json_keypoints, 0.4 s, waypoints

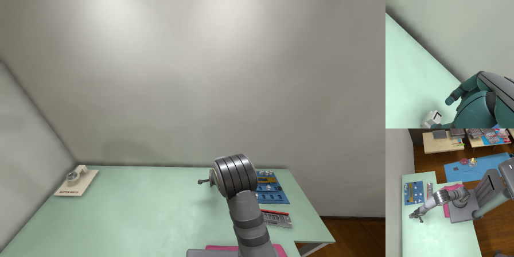R 511 67 847, 0 1 -100, 99 -10 0, 21, tips 13 16 104, 13 62 105, 6 36 62. Base. Camera 27 162 1576, 81 3 -58, 3 -100 0
{"arm": {"points": [511.5, 66.6, 966.6, 491.2, 69.4, 846.6, 531.6, 65.2, 846.5], "thumb": [12.9, 16.2, 104.4], "index": [13.0, 62.5, 105.1], "middle": [5.5, 36.3, 62.1]}, "base": [0.0, 0.0, 0.000]}

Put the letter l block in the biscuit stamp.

{"arm": {"points": [509.6, 66.9, 947.8, 494.2, 68.5, 827.9, 524.5, 66.2, 827.8], "thumb": [13.0, 23.6, 104.4], "index": [13.0, 55.6, 105.0], "middle": [5.6, 36.2, 61.5]}, "base": [0.2, -0.1, 0.000]}
